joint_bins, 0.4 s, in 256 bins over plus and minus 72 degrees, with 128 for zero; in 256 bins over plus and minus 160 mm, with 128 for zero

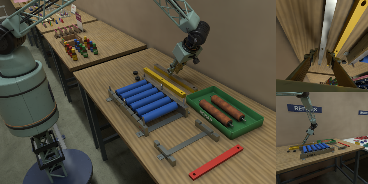R joints 33 61 78 32 65 37, 811 -307 61, -1 58 -82, -100 0 0, 40. Torso joints 244. Base. Camera 71 -1301 715, 37 76 -54, 86 -49 -10

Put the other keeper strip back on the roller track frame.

128 129 128 128 128 128 59 128 128 128 128
